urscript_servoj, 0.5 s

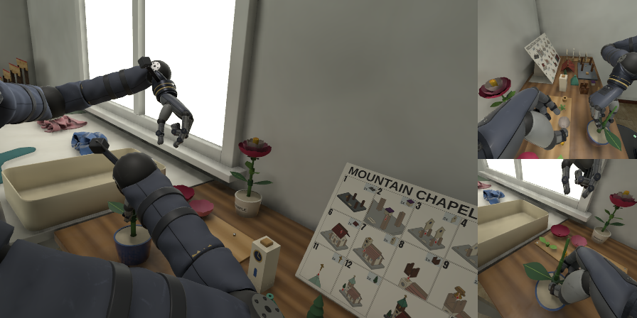R joints 61 13 -81 119 -139 68 -104, 346 162 116, -26 37 -89, 82 58 0, 4, tips 15 34 124, 15 62 125, 7 44 68, -10 42 60, -21 40 55. L joints 59 65 -41 95 120 -85 -8, 465 268 251, -41 -37 -83, -67 74 0, 16, tips 15 -25 124, 15 -69 125, 7 -43 74, -10 -40 66, -22 -39 59. Torso joints 623. Camera 200 -467 503, 52 78 -35, 85 -52 11
servoj([1.0721, 0.2297, -1.4077, 2.0854, -2.4284, 1.1883, -1.8075]) # right
rq_move(244) # right
set_thumb([0.015, 0.034, 0.124]) # right
set_index([0.015, 0.062, 0.125]) # right
set_middle([0.007, 0.044, 0.068]) # right
set_ring([-0.010, 0.042, 0.060]) # right
set_little([-0.021, 0.040, 0.055]) # right
servoj([1.0310, 1.1361, -0.7217, 1.6549, 2.0989, -1.4763, -0.1461]) # left
rq_move(212) # left
set_thumb([0.015, -0.025, 0.124]) # left
set_index([0.015, -0.069, 0.125]) # left
set_middle([0.007, -0.043, 0.074]) # left
set_ring([-0.010, -0.040, 0.066]) # left
set_little([-0.022, -0.039, 0.059]) # left
set_torso([0.623])

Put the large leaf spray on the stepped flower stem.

servoj([1.0739, 0.2300, -1.4086, 2.0819, -2.4212, 1.1822, -1.8169]) # right
rq_move(242) # right
set_thumb([0.015, 0.032, 0.124]) # right
servoj([0.9441, 1.2177, -0.7124, 1.7239, 2.0832, -1.3659, -0.1389]) # left
set_middle([0.007, -0.044, 0.074]) # left
set_ring([-0.010, -0.040, 0.065]) # left
set_little([-0.021, -0.038, 0.058]) # left
